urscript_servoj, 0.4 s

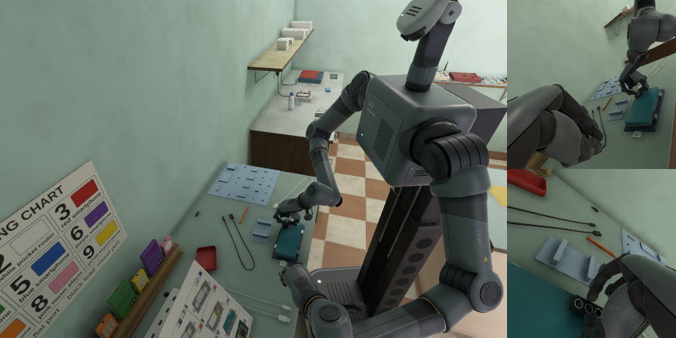R joints 24 30 -85 108 -7 -98 119, 377 -41 855, 1 0 -100, 86 -51 1, 6, tips 17 30 108, 25 60 109, 6 45 63, -14 42 57. L joints -12 35 12 90 -81 84 93, 408 284 981, 7 -43 -90, -34 84 -43, 0, tips 16 -41 123, 24 -52 124, 6 -51 124, -13 -52 121. Torso joints 797. Base. Camera 530 687 1687, -3 -80 -60, -100 6 -3
servoj([0.4208, 0.5294, -1.4826, 1.8917, -0.1216, -1.7145, 2.0837]) # right
rq_move(239) # right
set_thumb([0.017, 0.030, 0.108]) # right
set_index([0.025, 0.060, 0.109]) # right
set_middle([0.006, 0.045, 0.063]) # right
set_ring([-0.014, 0.042, 0.057]) # right
servoj([-0.2069, 0.6030, 0.2054, 1.5696, -1.4119, 1.4729, 1.6260]) # left
rq_move(255) # left
set_thumb([0.016, -0.041, 0.123]) # left
set_index([0.024, -0.052, 0.124]) # left
set_middle([0.006, -0.051, 0.124]) # left
set_ring([-0.013, -0.052, 0.121]) # left
set_torso([0.797])
set_base([0.000, 0.000, 0.0000])

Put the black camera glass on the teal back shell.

servoj([0.4129, 0.5221, -1.4913, 1.8754, -0.1461, -1.7109, 2.1087]) # right
rq_move(255) # right
set_thumb([0.018, 0.037, 0.105]) # right
set_index([0.025, 0.055, 0.106]) # right
set_ring([-0.013, 0.042, 0.057]) # right
set_thumb([0.017, -0.044, 0.122]) # left
set_index([0.024, -0.050, 0.124]) # left
set_middle([0.006, -0.050, 0.124]) # left
set_base([0.000, 0.000, 0.0004])
